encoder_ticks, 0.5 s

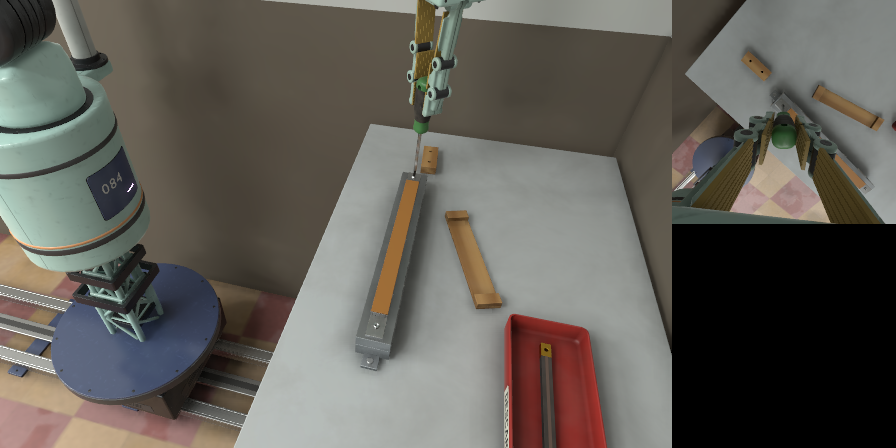R joints -7 31 103 0 46 150, 769 96 222, 0 0 -100, 61 -79 0, 32. Torso joints 147. Camera 815 -641 600, -20 70 -68, 96 27 -1
1963,2406,3217,2048,2570,3751,32,147

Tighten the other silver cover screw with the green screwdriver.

1961,2406,3216,2046,2571,3212,0,147
